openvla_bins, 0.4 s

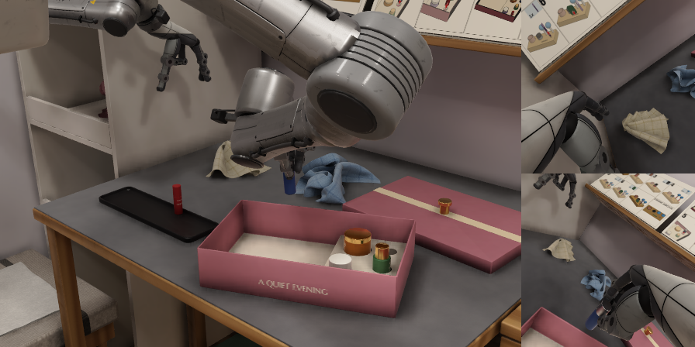R 55 -12 1231, 12 81 58, 35 -58 74, 8, tips 16 37 134, 26 68 136, 7 55 134, -11 47 60. L -170 -207 1547, 3 93 37, -68 29 -68, 104, tips 9 10 133, 26 -112 135, 6 -113 135, -11 -44 71. Base. Camera 595, -3 -93 -37

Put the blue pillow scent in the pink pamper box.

191 140 91 130 129 128 0 128 128 128 128 128 128 128 128 128 128 128 128 128 128 128 128 128 128 255 128 128 128 128 128 128 128 128 128 128 128 128 128 128 128
